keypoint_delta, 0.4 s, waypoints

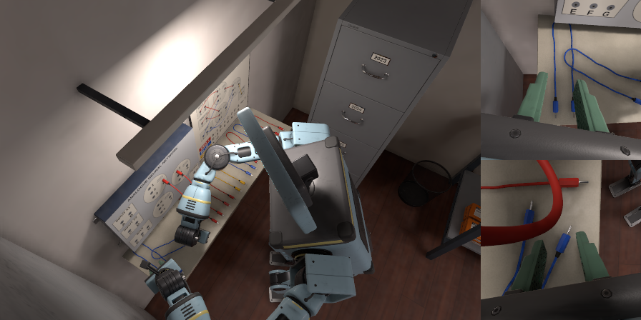R -159 1292 455, 14 91 39, 94 0 -34, 36. L -296 1162 272, -45 78 43, 69 1 72, 32. Base. Camera 1346, 1 84 54, 100 -1 0

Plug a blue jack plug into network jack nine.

R501513500496500499497500503 L500500500500500500500500500 B500500500
